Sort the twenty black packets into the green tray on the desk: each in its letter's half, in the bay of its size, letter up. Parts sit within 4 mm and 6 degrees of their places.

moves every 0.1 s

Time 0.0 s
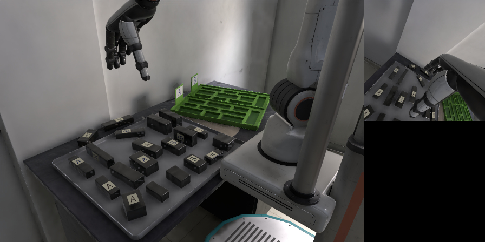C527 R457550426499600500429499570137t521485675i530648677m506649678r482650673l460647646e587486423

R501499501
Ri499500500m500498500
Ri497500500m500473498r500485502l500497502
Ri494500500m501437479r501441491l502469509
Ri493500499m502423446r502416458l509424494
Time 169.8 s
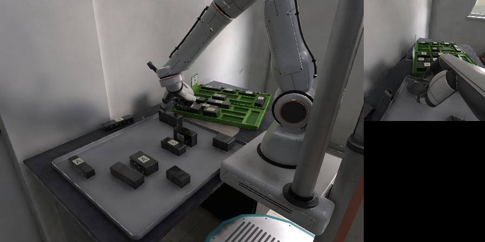C527 R482619511463586535569500572035t521528676i522605678m509562605r486557594l469555585e553494434

R500506501t500503500i500496500m499500500r499500500l501500500
R501507500t501512498i501488498m500500497r500500498l501500498
R501512500t500492501i499507501m500500502r500500502l500499502
R501516500t500494501l500500501
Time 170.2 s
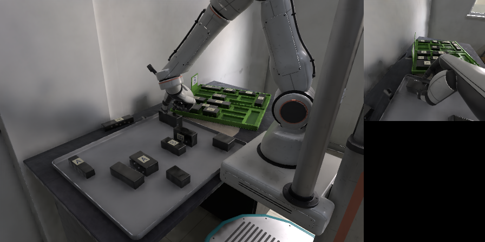C527 R482623512464586535570501572019t522538675i522595677m509562603r486557592l470555583e551495435

R501515500t499491502
R501509500
hold
hold
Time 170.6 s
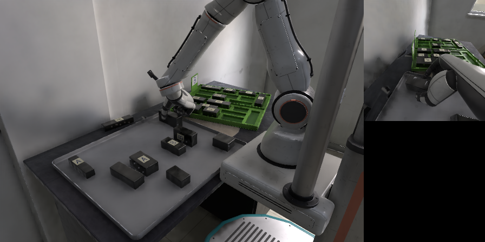C527 R482628512464586535570501572032t521529677i522603678m509562605r486557594l470556585e547496437

R501499499
hold
Rt500505500i500499501
Rt500510500i500493501
Rt500512500i500488500
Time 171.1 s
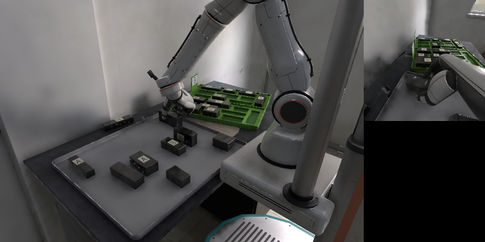C527 R482628512464586535570501572027t521534677i522602679m509562605r486557594l470556585e547496436

Rt500505500i500493500
Rt500500499i500497499
Rt501513496i502485496m500500498r500500498l500500498
Rt503527492i504472491m500499495r500500496l501500496
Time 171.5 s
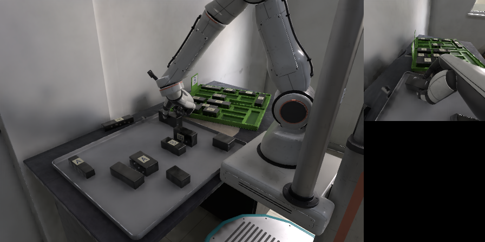C527 R482628512464586535570501572020t521538676i522595678m509562605r486557593l470556584e547496436

Rt504538487i506463486r500500496l501501496
R501498500500500499500t504538487m500500495r500500496l501501496
R500494500499499498500m500500495r500500496l501501496
R500489500497497497500r500500496
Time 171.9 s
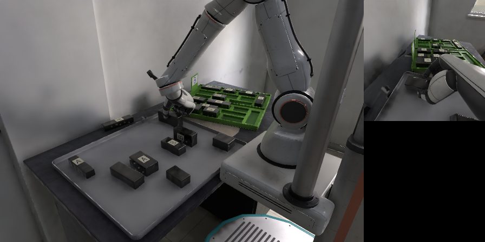C527 R482627512465587534569500572017t520540676i525594678m509561598r486557588l470557579e548496436

R498482500493494492500m500500496r500501496l500501497
R497479499489492487500t506536487m500500496r500501496l500501497
R493480496486490484500
R492484494485488482500m500501496r499501496l500501497
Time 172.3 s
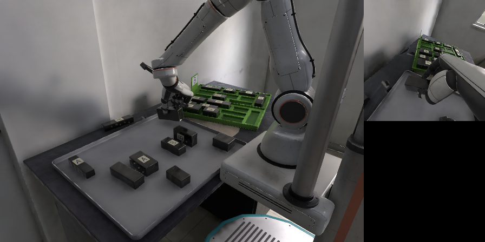C527 R481620510477596518561500579017t520540676i525594678m509561593r486558583l470558575e552494436

R490487492485487479500
R489489491486487478500
R488489490487487478500t507536487m500502498r500502498l500501499
R488490489488486477500
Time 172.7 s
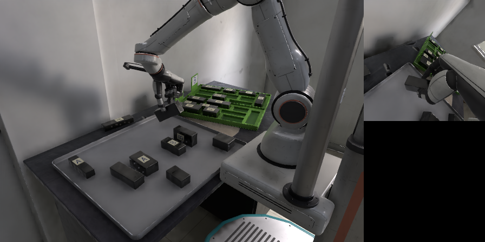C527 R478615505508600496545500589017t521540676i525594678m509563590r486559580l469559573e544498439

R488495488490486476500
R488500488491487475500
R488505487492487475500
R488509486493487475500
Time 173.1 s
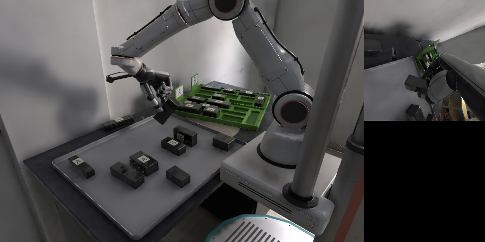C527 R475614500545589488526500596018t522540676i525594678m509564589r486560579l469560572e528508442

R488511485495486474500
R489512485496486474500
R491515486497488476500
R493518488499489478500
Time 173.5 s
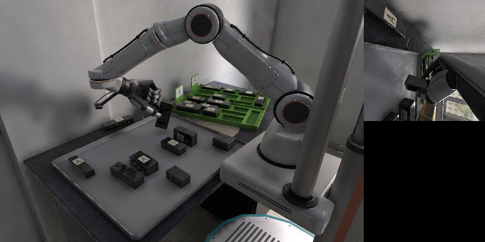C527 R471618493576565495507500600018t522540676i525594678m509564589r486560579l469560572e512524440

R496516492500491483500
R499512496500495490500t506536487i502463486r499501500
R501506500500498496500
hold
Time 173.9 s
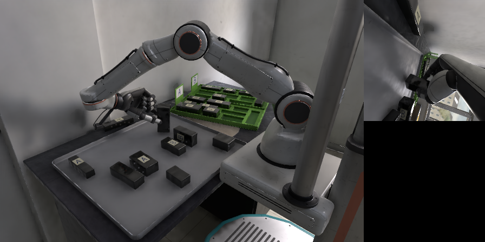C527 R470623492586551502498499600018t525540676i521594678m509564589r485561580l469560572e506533439

R501499500t503535488i506466488
Rt502533489i506467489
Rt501532489i506469489
R501501500498500499500t500531490
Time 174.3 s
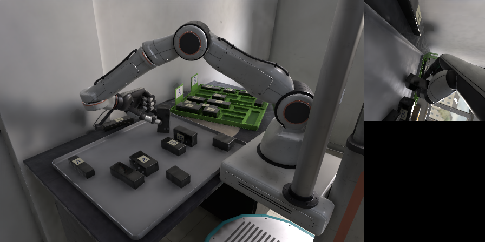C527 R470623492586551502498499600018t526540676i522594678m509564589r485561580l469560572e506533439

R501504501495500497500t500532490i504468489
R501506501494500497500t501534489i504466488
R501504501495500498500
R501501500497500499500
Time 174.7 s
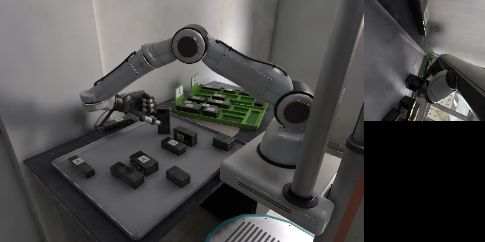C527 R470625492588547499498507600018t525540676i522594678m509564589r485561580l469560572e504536440

R501500500t500533489i504467488
R501499500
Rt500531489i505468489
hold
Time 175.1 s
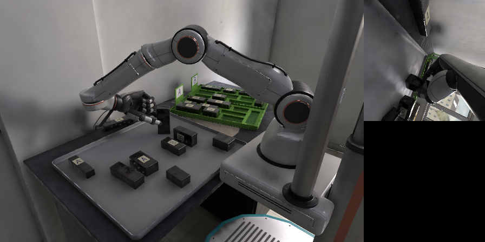C527 R470625492588547498498508600018t524540676i521594678m509564589r485561580l469560572e504536440

hold
hold
R501499500501500500500
Rt500530491i505470490
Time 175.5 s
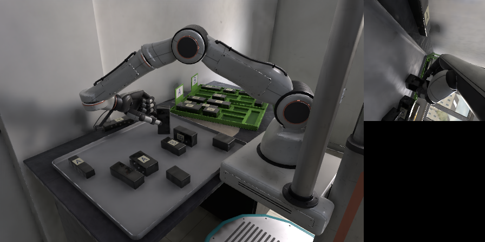C527 R470625492588547498498507600018t524540676i522594678m509564589r485561580l469560572e504536440

Rt500515496i502485496
Rt501500500i499500500
R501498500t500499500i499501500
R500498500t500499500i500501500
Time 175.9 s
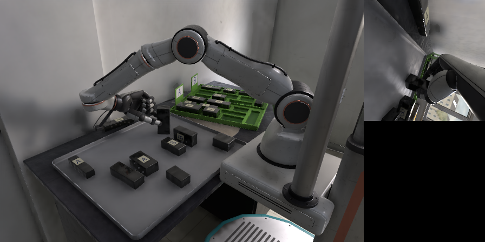C527 R470624492588547498498507600022t524538677i521596678m509564589r485561580l469560572e504536440

Rt500498500i501501500
R500499500t500497500i501503500
R498497500t498492500i500508500m500498507r500498506l500500503
R495496500i500506500m500499508r500498505l501497507
